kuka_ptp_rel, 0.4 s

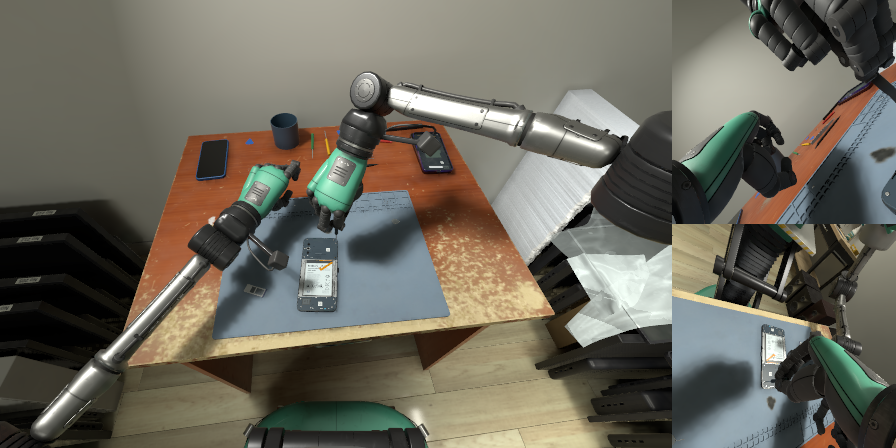R joints 89 23 -90 77 116 -83 -100, 464 -5 845, 10 5 -99, -86 51 -6, 0, tips 13 38 125, 21 48 122, 4 54 123, -9 33 67, -19 34 62. L joints 13 29 -27 104 -3 -8 23, 582 94 824, 73 -26 -63, -52 38 -76, 10, tips 17 -29 107, 18 -65 108, 6 -43 74, -10 -40 66, -21 -40 60. Torso joints 217. Base. Head 0 44. Camera 148 0 1258, 60 0 -80, 0 -100 0

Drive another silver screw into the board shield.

R: PTP_REL {A1 -0.01, A2 0.48, A3 0.08, A4 0.72, A5 -0.03, A6 0.60, A7 1.08}
R: GRIP(0.4)
L: GRIP(10.3)
